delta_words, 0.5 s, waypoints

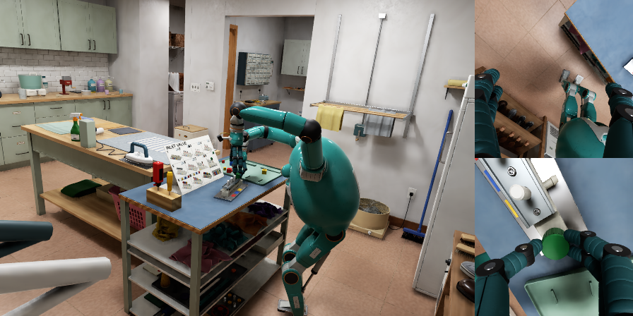R 59 686 1902, -4 100 -4, -66 0 75, 26, tips 0 -22 145, 12 20 146, -12 23 146. L 19 441 1337, 0 100 1, -19 -1 98, 126, tips 0 75 145, 12 -74 147, -12 -74 147. Base. Camera 1597, 2 29 96, 100 -7 0

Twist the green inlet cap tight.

R away 2 cw 44 close 15t500520492i500486495m500484495 L right 0 B500500500
